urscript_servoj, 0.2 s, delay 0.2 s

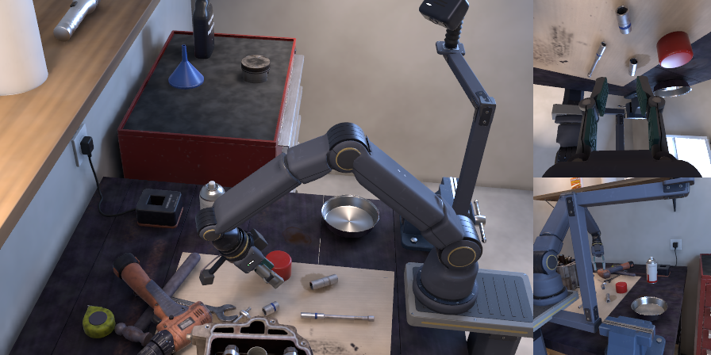R joints -7 42 2 89 -14 83 -17, 474 0 994, -49 -30 -82, 53 -85 0, 37. Camera 378 979 2000, 9 -79 -61, -99 -12 1
servoj([-0.1173, 0.7291, 0.0386, 1.5479, -0.2520, 1.4431, -0.2935])
rq_move(156)

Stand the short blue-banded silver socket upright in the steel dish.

servoj([-0.1918, 0.9543, 0.0267, 1.4339, -0.3627, 1.4818, -0.3220])
